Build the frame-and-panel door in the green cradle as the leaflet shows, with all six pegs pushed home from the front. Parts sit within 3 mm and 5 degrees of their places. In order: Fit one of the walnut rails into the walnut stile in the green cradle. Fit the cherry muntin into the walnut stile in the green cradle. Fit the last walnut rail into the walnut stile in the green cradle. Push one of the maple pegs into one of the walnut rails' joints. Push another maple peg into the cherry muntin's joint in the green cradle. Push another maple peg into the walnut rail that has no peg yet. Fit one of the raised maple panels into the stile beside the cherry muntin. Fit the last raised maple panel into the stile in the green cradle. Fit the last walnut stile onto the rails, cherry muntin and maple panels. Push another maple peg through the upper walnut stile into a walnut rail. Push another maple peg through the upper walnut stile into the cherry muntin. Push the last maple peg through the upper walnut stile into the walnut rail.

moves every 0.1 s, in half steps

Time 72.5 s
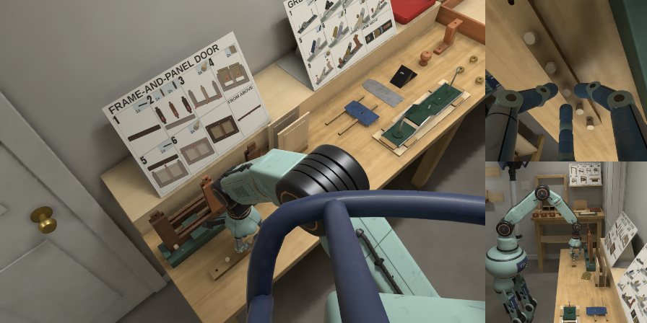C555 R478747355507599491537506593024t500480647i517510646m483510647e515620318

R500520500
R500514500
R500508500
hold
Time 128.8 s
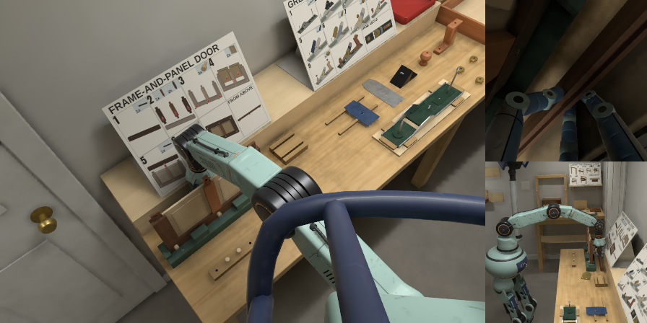C555 R448744396497600504429495570023t500488645i511521655m483516656e505653332

R497424503
R499424502
R499430502
R498442501t500495502
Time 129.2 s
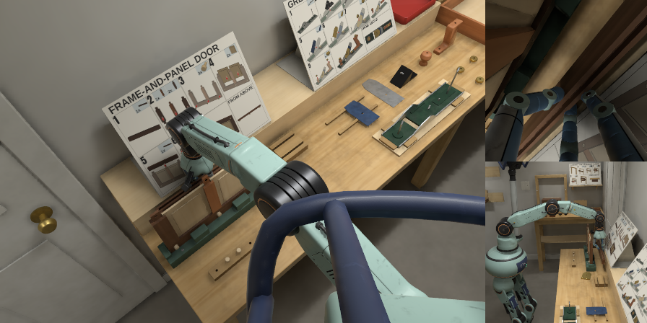C555 R448729396497600504429495570023t500489645i512521655m484517656e506647330

R499456498t500491504
R500474500t500489504
R500490500t500495501
Rt500503498
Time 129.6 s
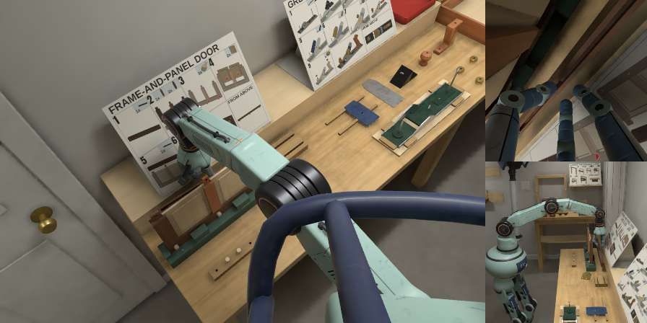C555 R448723396497600504429495570023t500477649i511512655m484509656e506645330

R500502500t500506498
Rt500506498
Rt500504499
hold
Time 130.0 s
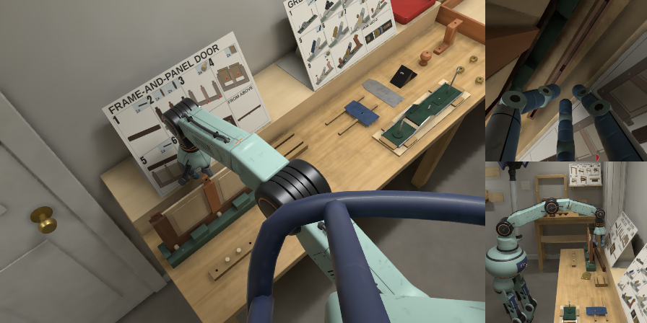C555 R448723396497600504429495570018t500483647i511512655m484508656e506645330

Rt500503500
hold
hold
hold
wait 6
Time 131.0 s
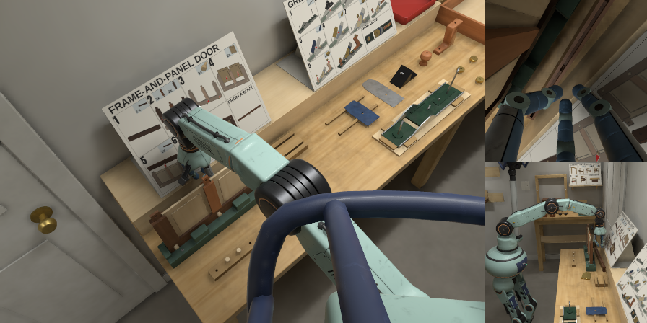C555 R448723396497600504429495570016t500486647i511512655m484508656e506645330

Rt500489499
hold
Rt500488500
Rt500488500
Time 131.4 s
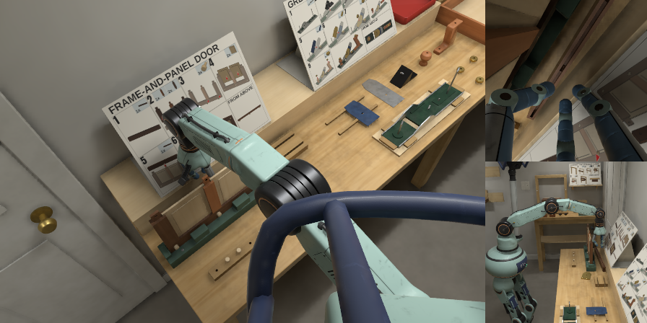C555 R448723396497600504429495570024t500474646i511512655m484508656e506645330

hold
hold
Rt500498500
hold
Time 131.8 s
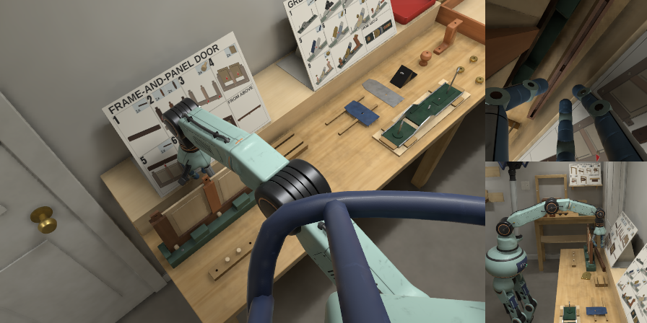C555 R448723396497600504429495570029t500466646i511512655m484508656e506645330

hold
R498514501505502503500t500501500
R494532502508504506500t500502499
R492548502508504508500t500502499
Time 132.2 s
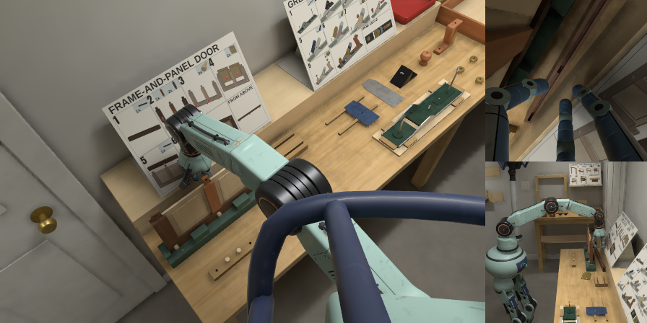C555 R447728396494600507430491571028t500468646i511512655m484508656e507644329

R495556504508504506500t500502499
R497552503505502505500
R498544501
R500534500
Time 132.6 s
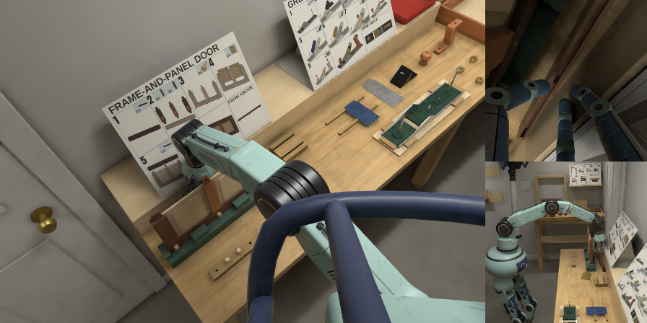C555 R446738397492599511432487572027t500469645i511511654m484507655e506646330

R500526500t500499501
R500514500t500498501
Rt500498501
Rt500498501
hold
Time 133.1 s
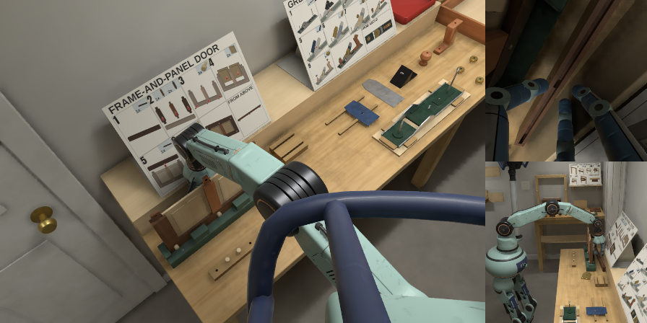C555 R446741397492599511432486572029t500466647i511512654m484507655e506647330

hold
R502504499502500499500t500501500
R502508501504498501500t500501499
R502510499t500502499
R502512499t500502499
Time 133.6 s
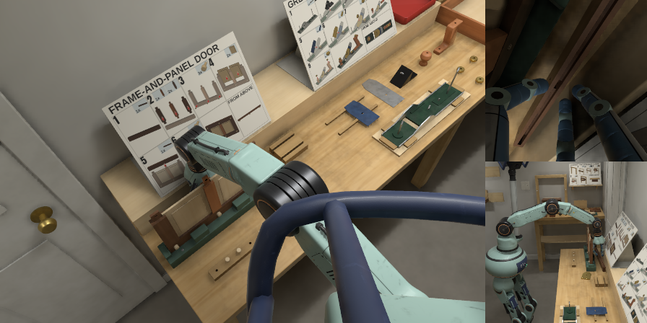C555 R447742397491599513431485571028t500467646i511512654m484508655e506646330

R500512500
R498512501
R500512500
R500512500t500499500
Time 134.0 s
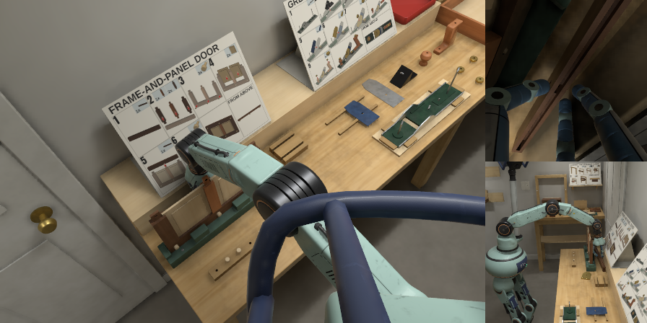C555 R447745397491599513431485571027t500469646i511512654m484508655e505648330

R500510500
R500510500t500498501
R500512500
R500512500
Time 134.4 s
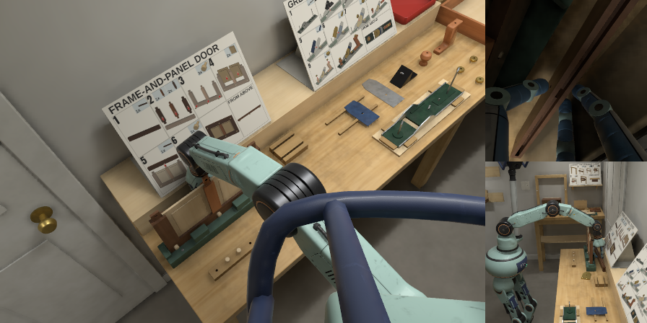C555 R447747397491599513431485571028t500467646i511512654m484508655e505649331

R500510500
R500508500
Rt500501499
Rt500504497
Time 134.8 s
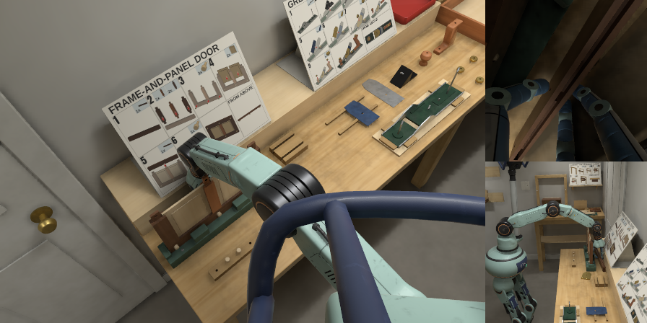C555 R447749397491599513431485571027t500468646i511512654m484508655e505650331

Rt500504497
Rt500508496
Rt500512501
Rt500507504
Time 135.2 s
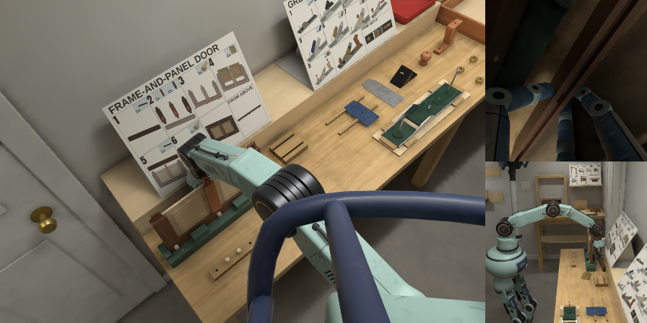C555 R447749397491599513431485571022t500476643i511512654m484508656e505650331

Rt500505505
Rt500507503
Rt500508502
Rt500512500
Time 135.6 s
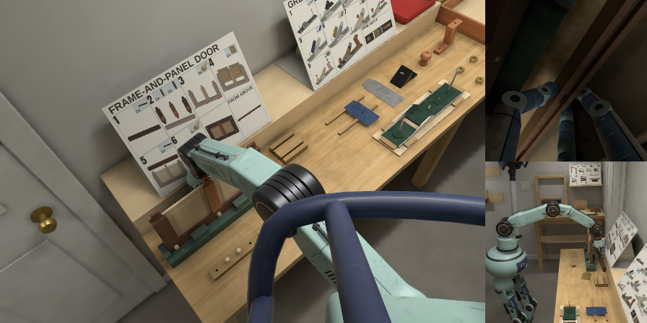C555 R447749397491599512431485571022t500479650i511512654m484511656e505650331

Rt500517495
Rt500519491
Rt500511493
hold
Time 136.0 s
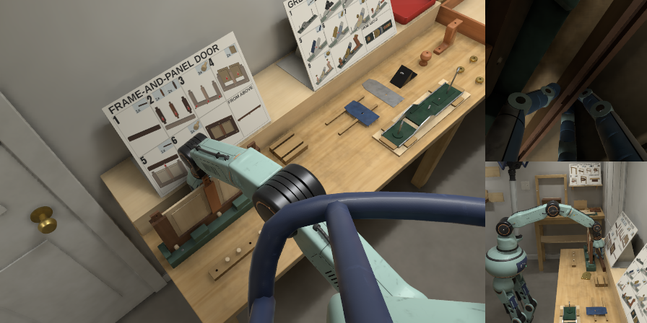C555 R447749397491599512431485571022t500483650i510515655m484512656e505650331

hold
hold
R500500500497500497500
R503500497494500493500
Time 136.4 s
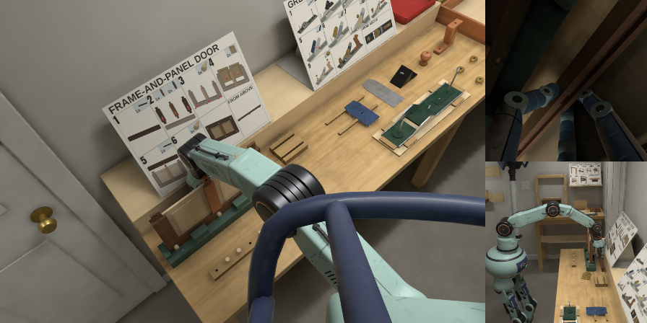C555 R447749397492599512431486571022t500482649i510515655m483512656e505651331

R505500496492500494500t500504497
R505498496492500494500t500505495
Rt500506494
Rt500509493
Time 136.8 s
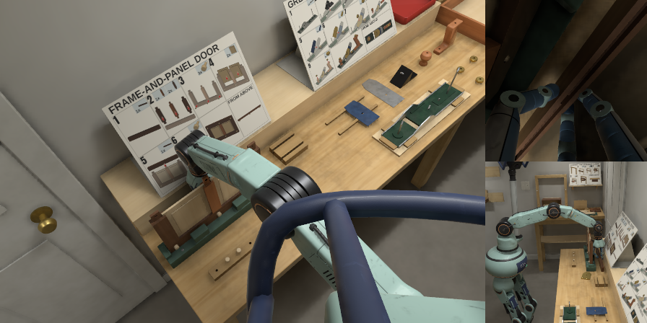C555 R448749396496600507431492572022t500482646i511515655m483512656e504653332

Rt500511494
Rt500513495
Rt500511498
Rt500512499
